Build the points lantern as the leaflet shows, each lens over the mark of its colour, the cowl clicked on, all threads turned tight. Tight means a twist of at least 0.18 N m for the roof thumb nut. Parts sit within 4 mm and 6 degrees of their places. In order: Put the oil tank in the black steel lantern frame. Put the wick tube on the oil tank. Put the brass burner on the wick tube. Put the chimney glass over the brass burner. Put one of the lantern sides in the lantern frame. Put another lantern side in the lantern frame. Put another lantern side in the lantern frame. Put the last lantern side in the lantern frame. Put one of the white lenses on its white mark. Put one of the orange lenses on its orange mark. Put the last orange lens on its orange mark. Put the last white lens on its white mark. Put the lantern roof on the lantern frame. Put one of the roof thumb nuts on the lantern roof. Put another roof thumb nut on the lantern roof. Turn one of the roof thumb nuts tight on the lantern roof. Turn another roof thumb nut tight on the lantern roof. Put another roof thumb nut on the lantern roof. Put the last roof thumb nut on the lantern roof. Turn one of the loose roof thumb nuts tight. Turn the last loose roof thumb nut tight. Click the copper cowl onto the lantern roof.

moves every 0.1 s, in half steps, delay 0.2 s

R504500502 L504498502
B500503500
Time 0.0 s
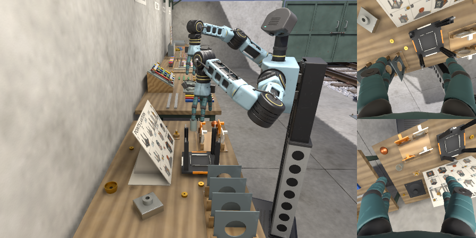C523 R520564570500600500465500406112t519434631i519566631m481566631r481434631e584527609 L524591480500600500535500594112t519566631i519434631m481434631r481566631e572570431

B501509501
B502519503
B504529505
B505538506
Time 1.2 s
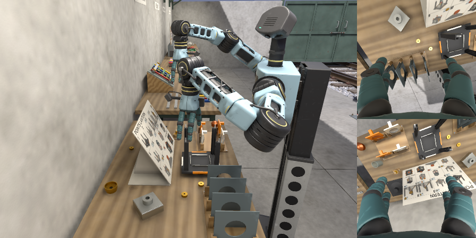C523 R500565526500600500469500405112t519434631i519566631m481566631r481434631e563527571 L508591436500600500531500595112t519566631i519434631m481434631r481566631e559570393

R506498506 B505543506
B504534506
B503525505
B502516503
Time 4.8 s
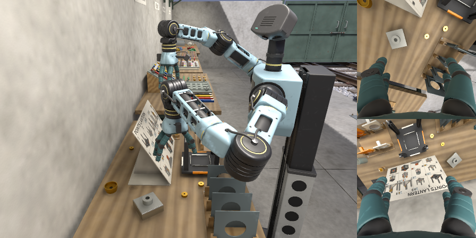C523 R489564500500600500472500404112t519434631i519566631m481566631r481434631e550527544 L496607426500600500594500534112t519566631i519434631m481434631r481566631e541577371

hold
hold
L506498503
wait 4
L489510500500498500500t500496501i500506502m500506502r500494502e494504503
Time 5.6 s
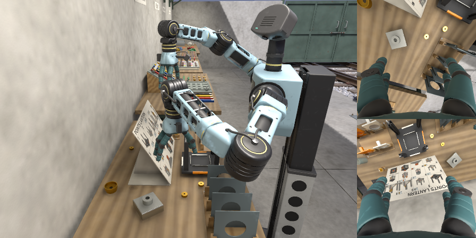C523 R489564500500600500472500404112t519434631i519566631m481566631r481434631e550527544 L496607427500600500594500534112t519566631i519434631m481434631r481566631e541577371

L469526502500494500500t500483505i500526506m500526506r500474506e486510508
L432558501500484500500t500494502i500509503m500509503r500491503e470524521
L400586502500478503500t500482503i500528503m500528503r500472503e455550540
L378614503500474503500t500502499i500498499m500498499r500502499e449568554
L378630503500474503500t500489501i500519500m500518500r500482500
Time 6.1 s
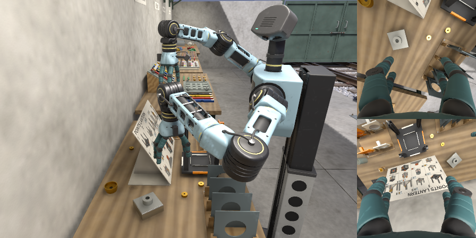C523 R489564500500600500472500404112t519434631i519566631m481566631r481434631e550527544 L491611427501600500593499537091t519555634i519449635m481449635r481551635e539578372

L405640502500478503500t500512496i500481495m500481495r500519495
L438642502498484504500
L470634501
L490620501
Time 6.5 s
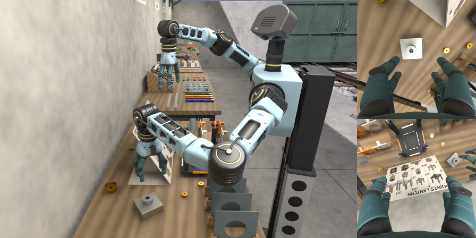C523 R489565500500600500472500404112t519434631i519566631m481566631r481434631e550527544 L472631427501600501587498550076t519550635i519458636m481457636r481543636e531589381

L500594500
L503566500
L503536500
hold
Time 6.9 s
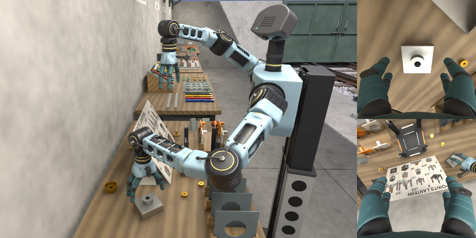C523 R489564500500600500472500404112t519434631i519566631m481566631r481434631e550527544 L467651427500600500585499553107t519562631i519439632m481439632r481561632e531596385

hold
hold
hold
L504526504t500496501i500506501m500506501r500494501
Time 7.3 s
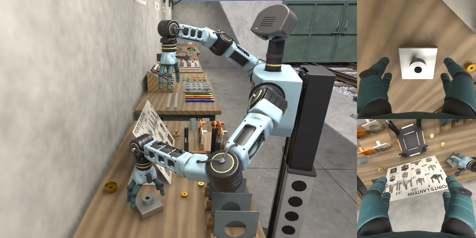C523 R489564500500600500472500404112t519434631i519566631m481566631r481434631e550527544 L467656427500600500585500553107t519562631i519438631m481438631r481562631e532598385

L506552506499500499500t500482503i500527504m500527504r500473504
L506566506t500494501i500509502m500509502r500491502
L504556504t500481501i500530500m500530500r500470500
L506542503t500507498i500491497m500491497r500507497
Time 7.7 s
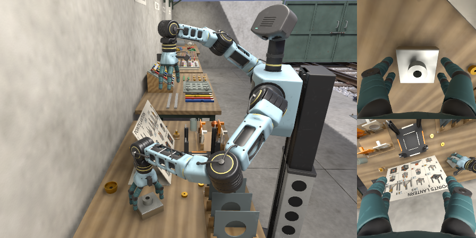C523 R489564500500600500472500404112t519434631i519566631m481566631r481434631e550527544 L468661427500600500585500553085t519552633i519450634m481450634r481550634e532599386

Lt500504499i500496499m500496499r500504499
Lt500499500i500502500m500502500r500497500
Lt500503499i500495499m500495499r500504499
Li500495498
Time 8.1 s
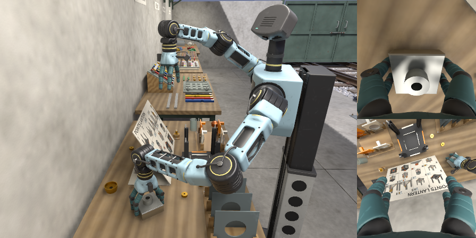C523 R489565500500600500472500404112t519434631i519566631m481566631r481434631e550527544 L468667428500600500585500553093t519555632i519446633m481446633r481554632e532602388

Lt500505499i500494498m500494498r500506498
Lt500502500i500497499m500497499r500503499
hold
L501496501t500504500i500496500m500496500r500504500
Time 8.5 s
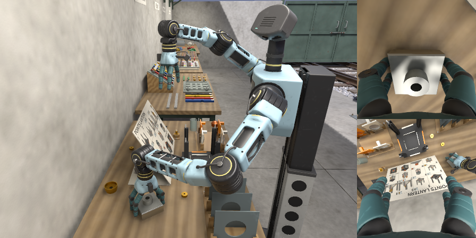C523 R489564500500600500472500404112t519434631i519566631m481566631r481434631e550527544 L468667428500600500585500553100t519558631i519442631m481442631r481558631e532602388

L501486501
L503470500
L503440500
L503426500
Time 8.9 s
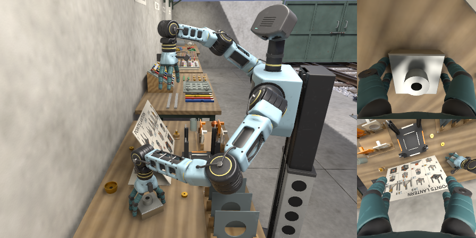C523 R489565500500600500472500404112t519434631i519566631m481566631r481434631e550527544 L468666428500600500585500553107t519562631i519439631m481438631r481562631e532601388

L503440500
L501468501
L501488501
hold
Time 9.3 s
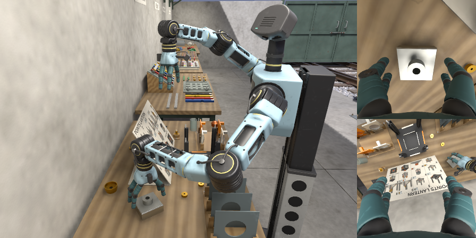C523 R489564500500600500472500404112t519434631i519566631m481566631r481434631e550527544 L468656428500600500585500553108t519563631i519438631m481438631r481562631e532598385

hold
L503526500t500498500i500503500m500502500r500497500
L503554500501500501500t500495501i500508502m500507502r500492502
L504566502t500481503i500530503m500529503r500470503
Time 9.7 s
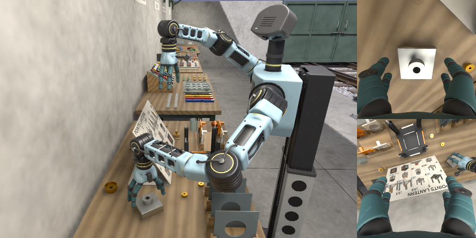C523 R489565500500600500472500404112t519434631i519566631m481566631r481434631e550527544 L468656428500600500585500553108t519562631i519438631m481438631r481562631e532598385

L504558502t500495501i500508502m500508502r500491502
L503536500t500484501i500526500m500526500r500474500
Lt500506498i500491497m500491497r500508498
Lt500508497i500489496m500490496r500509497
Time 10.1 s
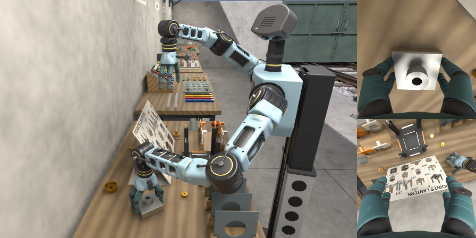C523 R489564500500600500472500404112t519434631i519566631m481566631r481434631e550527544 L468665427500600500585500553088t519553633i519449633m481449634r481552633e533601387

Lt500509497i500488496m500489496r500510497
Lt500503499i500494498m500495498r500505498
Li500500501m500500501r500501500
Lt500498501m500502501r500498501
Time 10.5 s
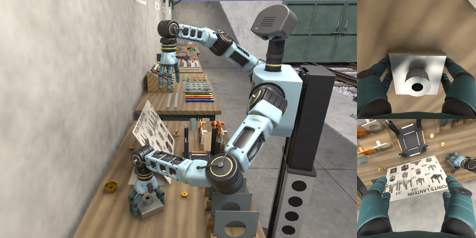C523 R489565500501600500472500404112t519434631i519566631m481566631r481434631e550527544 L468667427500600501585500553104t519560630i519440630m481440630r481559631e533602387

Li500502501
L503496503
hold
hold
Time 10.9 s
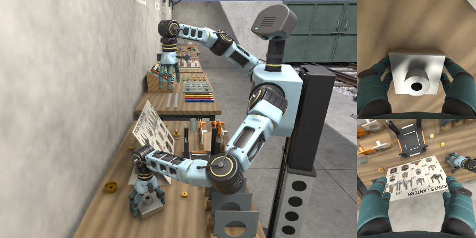C523 R489564500500600500472500404112t519434631i519566631m481566631r481434631e550527544 L468667427500600500585500553101t519558631i519441631m481441631r481558631e533602387

hold
Lt500495500i500505500m500506500r500495500
hold
Lt500495500i500505500m500506500
Lt500495500i500505500m500505500r500496500
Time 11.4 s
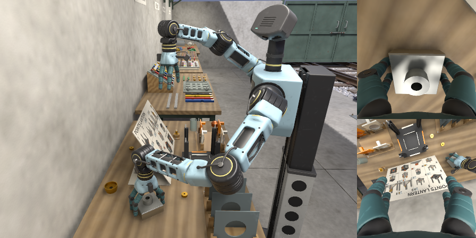C523 R489564500500600500472500404112t519434631i519566631m481566631r481434631e550527544 L468667428500600501585500553096t519556631i519444631m481444631r481556631e533602387

Li500505501m500505501r500496501
Lt500484501i500524501m500525501r500476501
R506498503 L503496500t500472499i500542495m500543495r500458495
R511498512500496500500 L503486500t500471498i500543494m500545493r500457494
R521498524500490500500 L503472500t500475499i500538496m500539495r500462496
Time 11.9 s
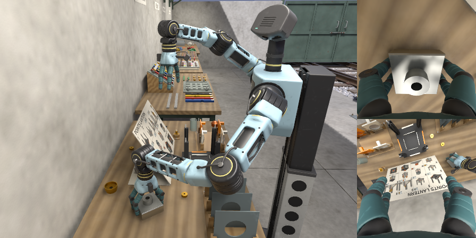C523 R489564500500600500472500404112t519434631i519566631m481566631r481434631e550527544 L468667428500600501585500553085t519551631i519450632m481450631r481551632e533602387

R540500548500478500500 L503442503t500479500i500532498m500533498r500469498
R559500573500468500500 L506414506500502500500t500483500i500526499m500528499r500475499
R579498596500458500500 L517384520500504500500t500486501i500522500m500524500r500479500
R591498612500450500500 L532366539500508500500t500488501i500520500m500521500r500481500
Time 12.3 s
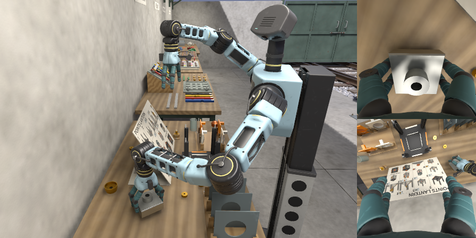C523 R492565504500600500479500402112t519434631i519566631m481566631r481434631e551525549 L468662427500600501585500553084t519550631i519450632m481450631r481550632e533601386

R599498621499446499500 L552356566499514499500t500489501i500518500m500519500r500483500
R602498624499444499500 L572354589499520499500t500488501e469468508
R602500624500444497500 L585356609499526499500t500487501i500519500m500521500r500481500e454452516
R602504624501444499500 L595364619500528500500e443436524
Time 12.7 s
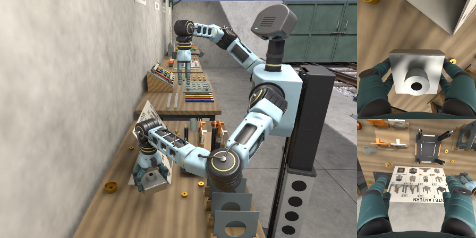C523 R507564522499600500507500400112t519434631i519566631m481566631r481434631e561523571 L473640435499600501587500549085t519551631i519450632m481450631r481551632e532596384

R601516622501444499500 L599382624500530500500e437430535
R599534624501444499500 L604408625500530497500e432430551
R599562624500444497500 L604440625500530497500e434434561
R599586624503444497500 L604466625500528497500e436444575
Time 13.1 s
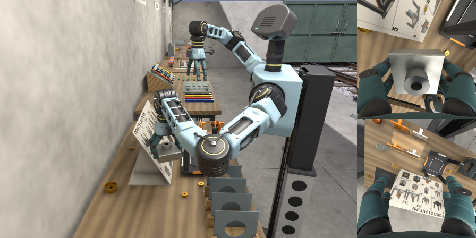C523 R523566542499600499538500407112t519434631i519566631m481566631r481434631e575528592 L488619454498600500594501534085t519551631i519450631m481450631r481550631e524587387

R598608619503446497500 L602484627500528497500e439450589
R594618612503448497500 L602494627500528497500e443464605
R580616592501456499500 L602498624501530499500e450464612
R562604571500466497500 L598498619501528499500e459476622
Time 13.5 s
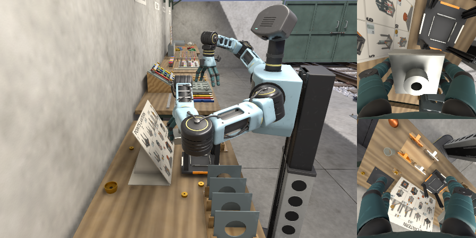C523 R539580562499600500565500424112t519434631i519566631m481566631r481434631e594543607 L505613475499600500598501519085t519551631i519450631m481450631r481550631e513577399

R540578545501478499500 L586498604501526499500e472484618
R524554522 L569500583501520499500e482494597
R510528507 L548506556501514499500
R504512499 L528514532503508500500
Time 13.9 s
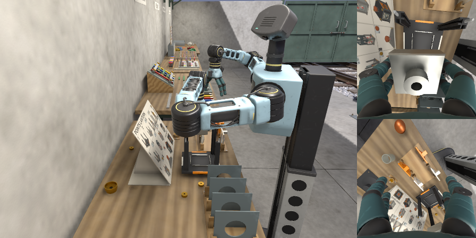C523 R548597574500600499578500437112t519434631i519566631m481566631r481434631e612558612 L520613494500600500600500503085t519551631i519450631m481450631r481550631e506573418

R502502496501500499500 L515536513
L507560504
L504590499
L501610499
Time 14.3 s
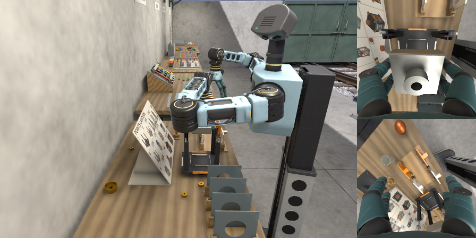C523 R549599575500600500578500438112t519434631i519566631m481566631r481434631e614560612 L525617500500600500600500498085t519551631i519450631m481450631r481550631e505573427

L503622497
L503626497
L502620496
L502608496
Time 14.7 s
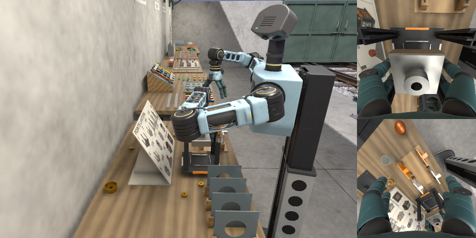C523 R549599575500600500578500438112t519434631i519566631m481566631r481434631e614560612 L525635500500600500600500498085t519551631i519450631m481450631r481550631e506581426

L502582496
L503556497
hold
L503512497
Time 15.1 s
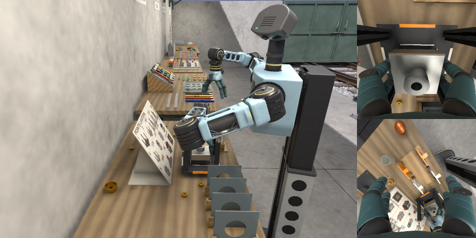C523 R549599575500600500578500438112t519434631i519566631m481566631r481434631e614560612 L525652500500600500600500498085t519551631i519450631m481450631r481550631e509590425

L500502497
hold
hold
hold
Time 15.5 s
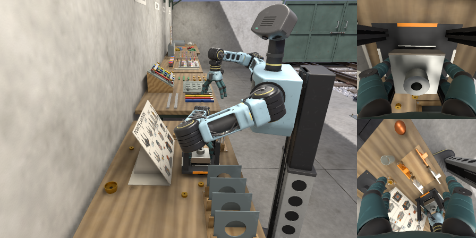C523 R549599575500600500578500438112t519434631i519566631m481566631r481434631e614560612 L525655500500600501600500498085t519551631i519450631m481450631r481550631e509591425

hold
hold
R503498497 L499500496
R503498494
hold
R502498496 L502498496
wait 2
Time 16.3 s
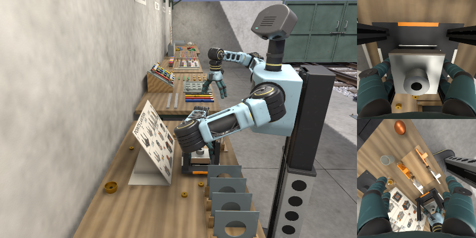C523 R549599574500600500578500438112t519434631i519566631m481566631r481434631e614560612 L525655500500600501600500498085t519551631i519450631m481450631r481550631e509591425

hold
L501500499
L503502500
L504506502499500499500i500518500m500520500r500481501
L504508502
L503508500
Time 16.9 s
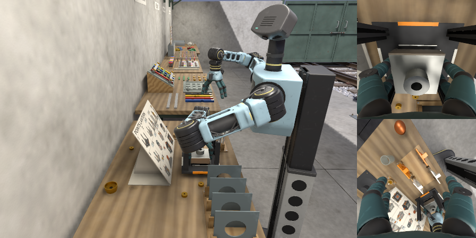C523 R549599574500600500578500438112t519434631i519566631m481566631r481434631e614560612 L525655500500600501600500498085t519551631i519450631m481450631r481550631e509591425

L504510499
L503510497
L503510497t500486501i500519500m500521500r500480500
L500510497
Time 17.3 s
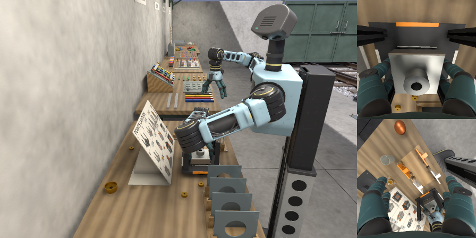C523 R549599574500600500578500438112t519434631i519566631m481566631r481434631e614560612 L525657500500600500600500498085t519551631i519450631m481450631r481551632e510592426

L501510499
L500510497
L501498499t500487501m500520500r500481500
hold
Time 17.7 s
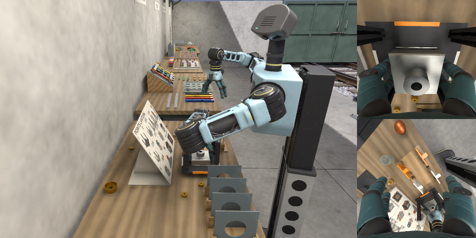C523 R549599574500600500578500438112t519434631i519566631m481566631r481434631e614560612 L525659500500600500600500498085t519551631i519450631m481449631r481550632e510593426

hold
hold
hold
hold
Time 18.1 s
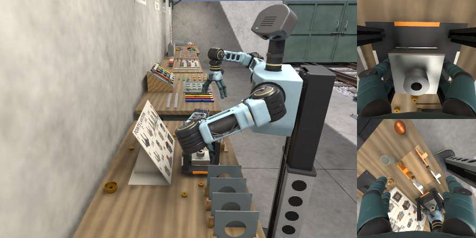C523 R549599574500600500578500438112t519434631i519566631m481566631r481434631e613560612 L525658500500600500600500498085t519550631i519450631m481449631r481550632e510593426

L500500497
Lt500488501i500518501m500519500r500483501
L500502497501498501500
L500506497
L500510497
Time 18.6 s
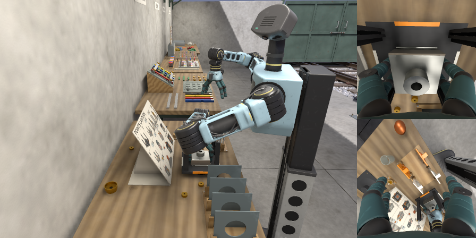C523 R549599574500600500578500438112t519434631i519566631m481566631r481434631e614560612 L525658500500600500600500498085t519551631i519450631m481449631r481550632e510593426

Lt500487501r500481501
L500498497
hold
hold
